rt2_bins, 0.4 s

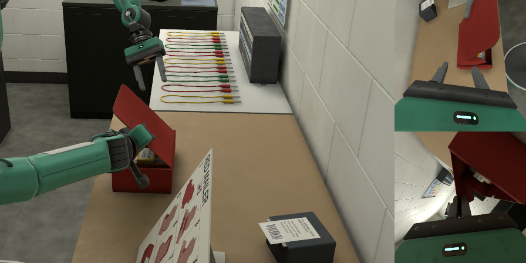R 559 -88 138, 31 91 -29, -69 0 -72, 8. L 567 141 212, 27 -64 -72, -89 12 -44, 60. Base. Camera 630 -1336 773, 4 90 -44, 100 -3 4

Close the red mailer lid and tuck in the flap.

0 128 128 128 128 128 128 244 133 117 149 172 156 146 97 128 128 128
